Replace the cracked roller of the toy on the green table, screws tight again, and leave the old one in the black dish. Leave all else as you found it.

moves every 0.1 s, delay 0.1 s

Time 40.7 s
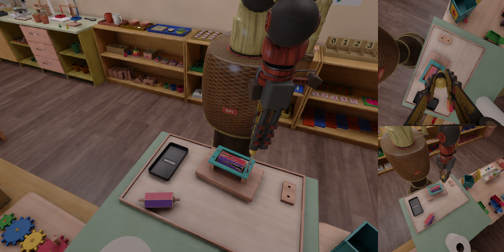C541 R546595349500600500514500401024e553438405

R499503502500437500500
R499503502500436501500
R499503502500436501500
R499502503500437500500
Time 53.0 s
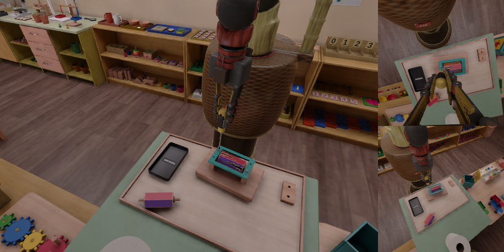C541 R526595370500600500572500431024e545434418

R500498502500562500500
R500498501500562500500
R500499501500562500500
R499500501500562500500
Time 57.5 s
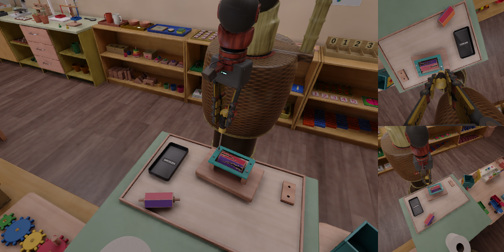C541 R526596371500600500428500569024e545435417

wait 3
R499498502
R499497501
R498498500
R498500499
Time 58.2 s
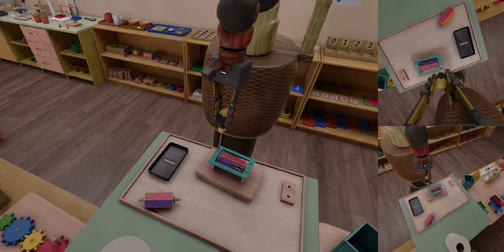C541 R526596371500600500428500569024e545435417

R499502500
R500499501
hold
hold
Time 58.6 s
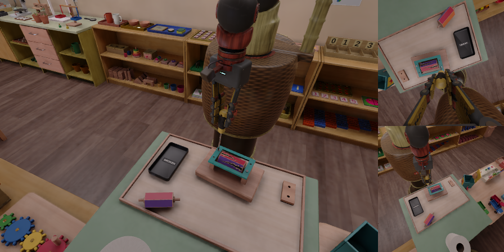C541 R526596370500600500428500569024e545435417

hold
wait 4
R499498501
R501498502
R502498502
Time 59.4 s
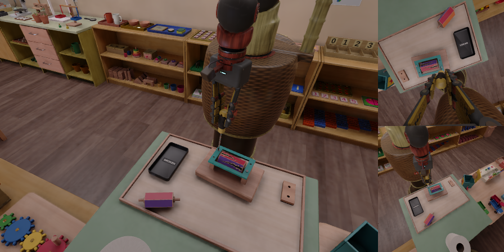C541 R526596370500600500428500569024e545435417

R503500502
R501502502
R500504501
R499499501
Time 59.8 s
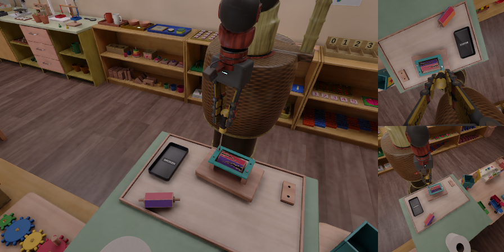C541 R527596370500600500428500569024e545435417

hold
hold
hold
hold
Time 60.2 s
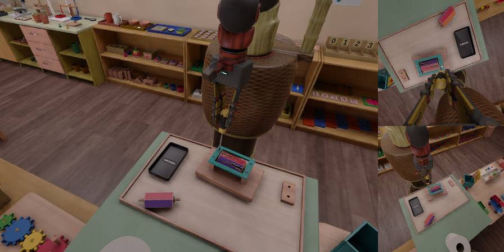C541 R527596370500600500428500569024e545435417

hold
R500498502
hold
R499498502
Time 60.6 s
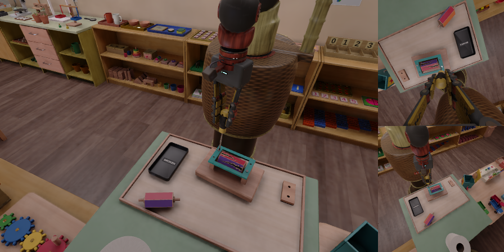C541 R527596370500600500428500569024e545435417

R496498501
R496499501
R497501501
R499503501
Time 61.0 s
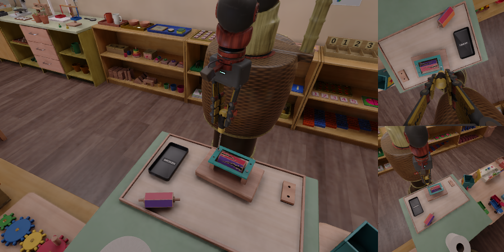C541 R526596371500600500428500569024e545435417

R500498501
hold
R500499502
hold
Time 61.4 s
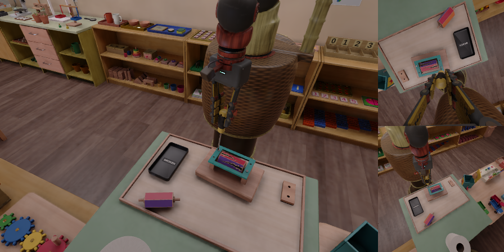C541 R526596370500600500428500569024e545435417

hold
hold
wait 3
R500498500
R501499499
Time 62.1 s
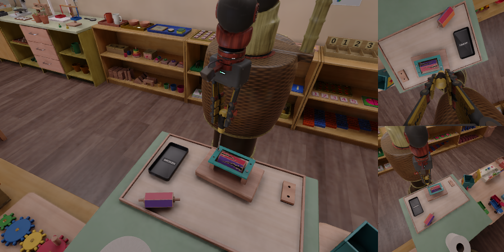C541 R526596371500600500428500569024e545435417

R501501499
R500499501
hold
hold
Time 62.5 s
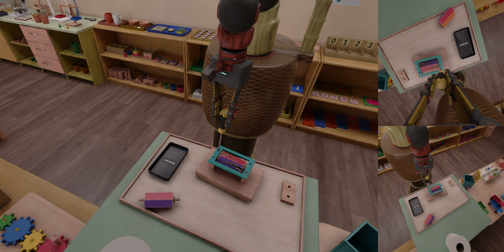C541 R526596370500600500428500569024e545435417

hold
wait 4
R500498501
R500498503
R499498504
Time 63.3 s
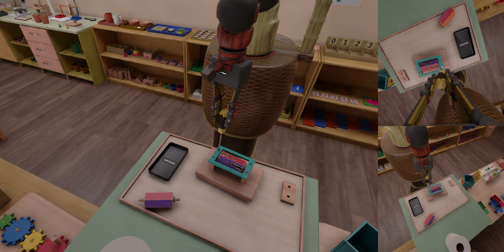C541 R526596370500600500428500569024e545435417

R499500505
R499502503
R500503501
R499498501
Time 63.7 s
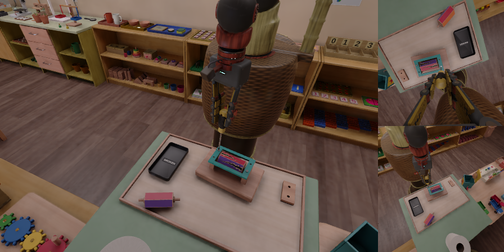C541 R526597371500600499428501569024e545435417

hold
hold
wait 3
R499496501
R500494501500504500500
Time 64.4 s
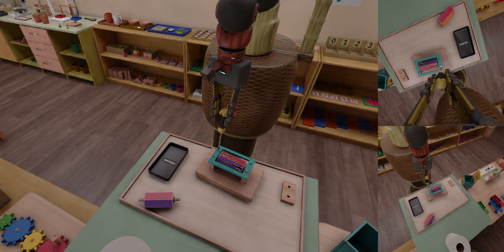C541 R526596371500600500428500569024e545435417

R500495501500525500500
R501497501500548500500
R500499500500559500500
R500499501500561500500
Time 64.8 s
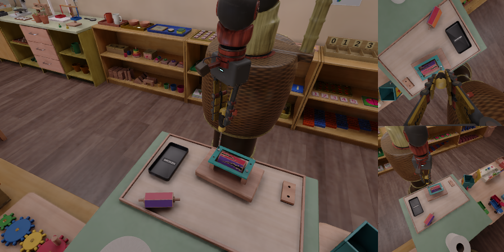C541 R526595371500600500456500590024e545434418

R499499501500562500500
R500498502500562500500
R500498502500562500500
R500499502500562500500
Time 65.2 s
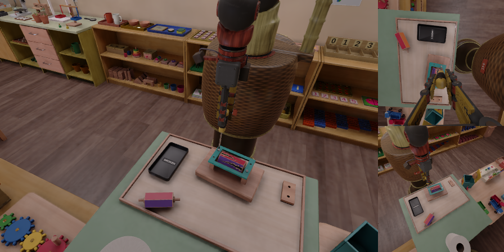C541 R526595371500600500542500591024e545434418

R499499501500562500500
R499498501500562500500
R499498501499562500500
R500499502499561500500
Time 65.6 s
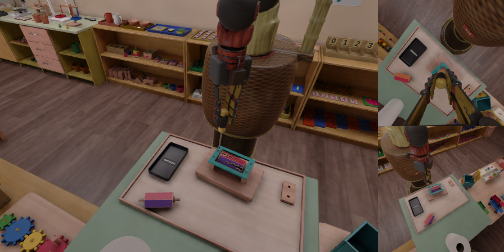C541 R526595371500600501597500524024e545434418

R500499502500561500500
R500498501500562499500
R500498500500562500500
R500499501500562500500
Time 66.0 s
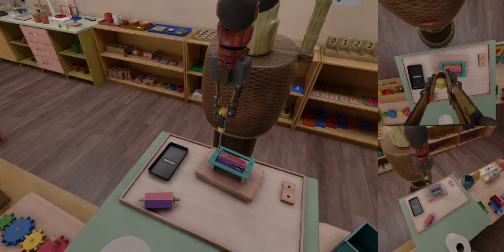C541 R526595371500600500579500439024e545434418

R500499502500562500500
R499498502500562500500
R499498502500562500500
R500499501499562500500
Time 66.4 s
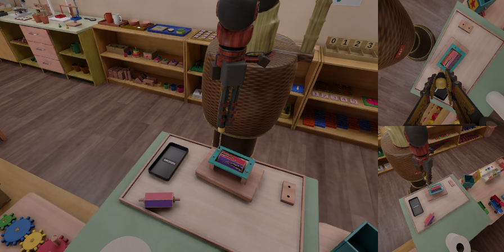C541 R526595371500600500502500400024e545434418

R500499501499562500500
R500499501500558500500
R500499501500537500500
R500499501500514500500
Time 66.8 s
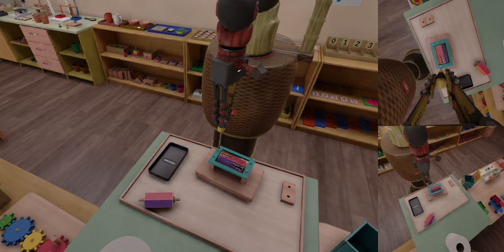C541 R526595371500600500424500435024e545434418

hold
hold
R500499502500500500500
R500501502
R500502502
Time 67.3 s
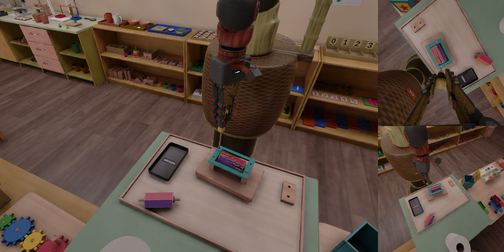C541 R526595371500600500416500445024e545434418

R499502501
hold
R500500501
hold
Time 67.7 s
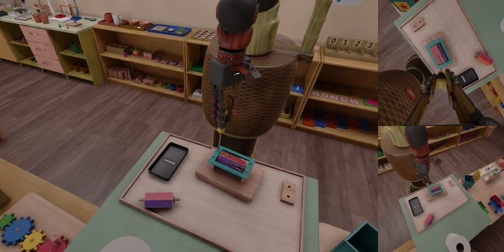C541 R526596371500600500417500445024e545435417

hold
R500500501499489500500
R500501501499477500500
R500501501500471499500
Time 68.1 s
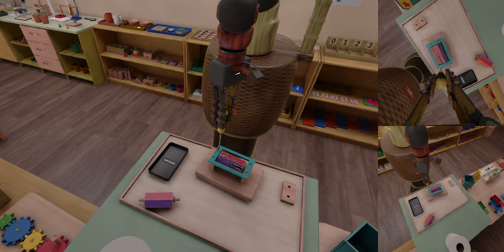C541 R526597371500600500423500437024e545435417

R500500501500473499500
R500500501499483499500
R500500502499493500500
hold
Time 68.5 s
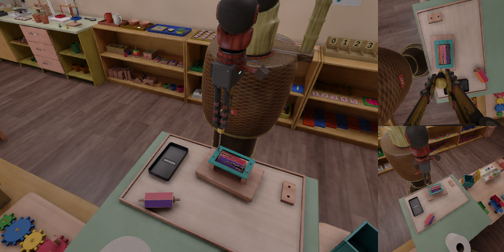C541 R526597371500600501445501416024e545435416

hold
R500500501499488499500
R500500501499477499500
R500500501499472499500
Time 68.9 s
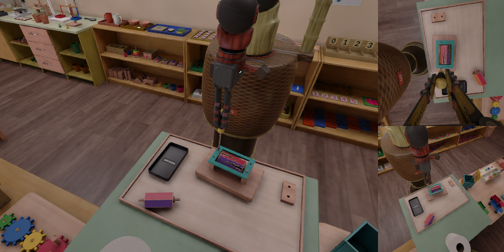C541 R526597371500600500455500410024e545435417

R500500501500473500500
R500500501500482500500
hold
hold
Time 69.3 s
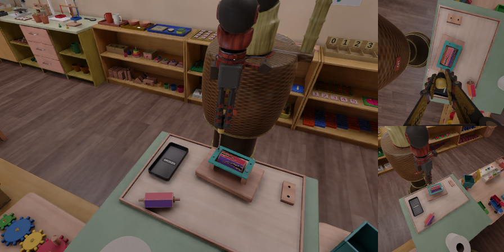C541 R526597371500600501484501401024e545435416

hold
R500500502499488499500
R500500502499477499500
R500500501499472500500
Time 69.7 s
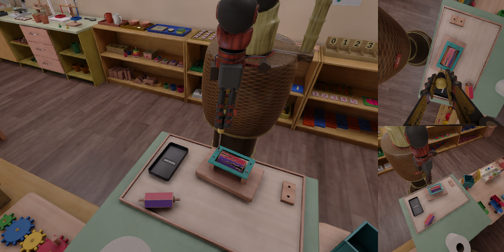C541 R526596371500600500496500400024e544435417

R500500501500473500500
R500500501500482500500
hold
hold
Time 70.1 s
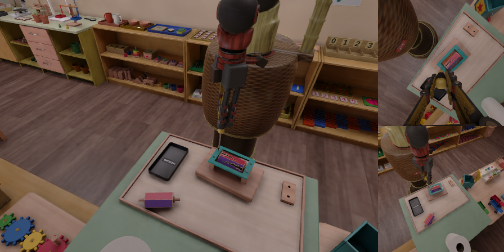C541 R526596371500600501526501403024e545435417

R499500502499477499500
R499501502499453499500
R499501502499443500500
R500501501500442500500
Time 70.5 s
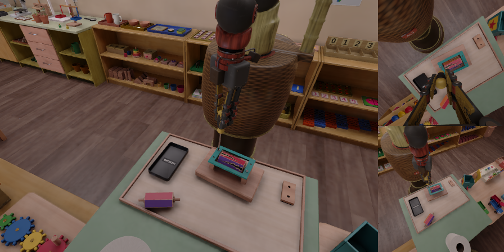C541 R526596371500600500563500423024e544435417

R500501501500442500500
R500501501500445500500
R500501502499465500500
R500501502499486500500
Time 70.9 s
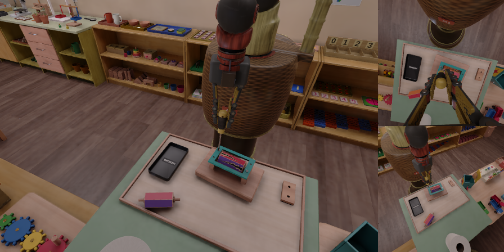C541 R526596371500600500599500490024e544435417

hold
hold
R500501501500477499500
R500501501500453499500
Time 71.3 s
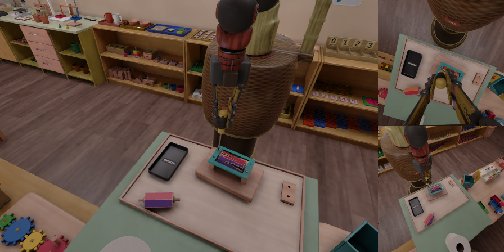C541 R526596371500600500600500498024e544435417

R500501502500443500500
R501501502499442500500
R500501502500442500500
R500501502500446500500
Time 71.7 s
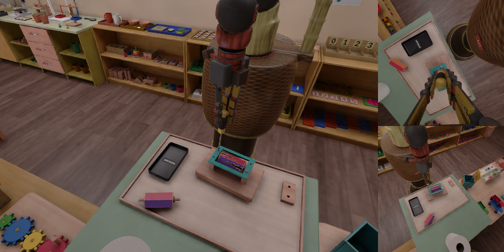C541 R526596371500600500570500571024e545435417

R500501502500465500500
R500501502500486500500
hold
hold
